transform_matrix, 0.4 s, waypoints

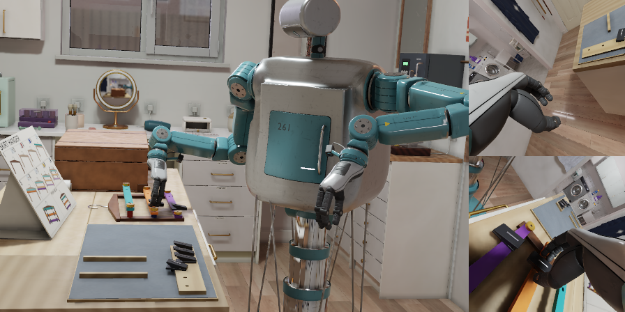R 182 -481 48, 17 -12 -98, 66 75 2, 36, tips 15 21 125, 24 74 125, 6 72 125. L 420 273 172, 0 1 -100, -100 0 0, 34, tips 15 -22 124, 23 -72 125, 7 -72 125. Base. Camera 1704 910 530, -81 -57 -15, -58 81 5
right matrix: -0.733 0.659 0.167 0.182 0.648 0.751 -0.122 -0.481 -0.206 0.019 -0.978 0.048; gripper: 0.036; thumb: 0.015 0.021 0.125; index: 0.024 0.074 0.125; middle: 0.006 0.072 0.125
left matrix: -0.002 -1.000 0.005 0.420 -1.000 0.002 0.006 0.273 -0.006 -0.005 -1.000 0.172; gripper: 0.034; thumb: 0.015 -0.022 0.124; index: 0.023 -0.072 0.125; middle: 0.007 -0.072 0.125
base: 0.000 0.000 0.000

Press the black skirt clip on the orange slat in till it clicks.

right matrix: -0.733 0.660 0.167 0.182 0.648 0.751 -0.122 -0.481 -0.206 0.018 -0.978 0.055; index: 0.024 0.072 0.125
